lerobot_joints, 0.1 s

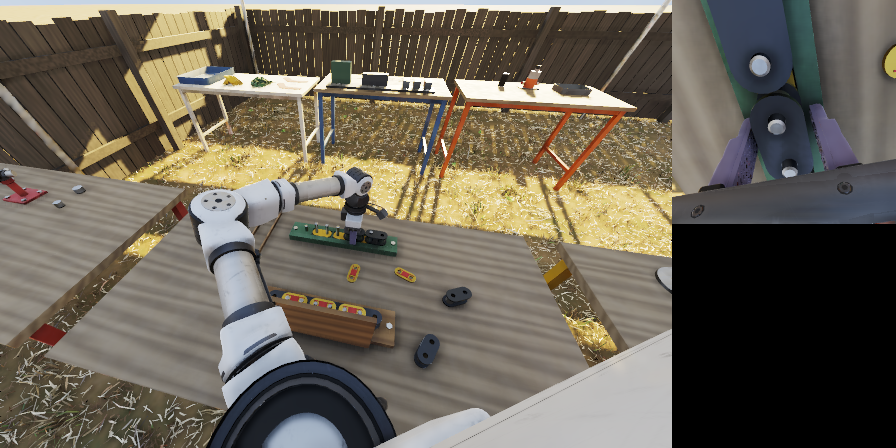R joints -19 96 102 93 84 77 46, 728 -246 38, 0 -1 -100, -87 49 -1, 46. Torso joints 674. Base. Camera 247 -25 618, 67 -22 -71, -31 -95 0
{"j1.pos": -18.9, "j2.pos": 96.1, "j3.pos": 102.0, "j4.pos": 93.1, "j5.pos": 84.5, "j6.pos": 77.1, "j7.pos": 46.5, "grip.pos": 42, "t1.pos": 673.7, "forward.pos": 0.0, "left.pos": 0.0, "turn_left.pos": 0.0}

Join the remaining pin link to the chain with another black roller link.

{"j1.pos": -19.1, "j2.pos": 96.9, "j3.pos": 101.2, "j4.pos": 93.4, "j5.pos": 83.7, "j6.pos": 77.9, "j7.pos": 46.5, "grip.pos": 42, "t1.pos": 673.8, "forward.pos": 0.0, "left.pos": 0.2, "turn_left.pos": 0.0}
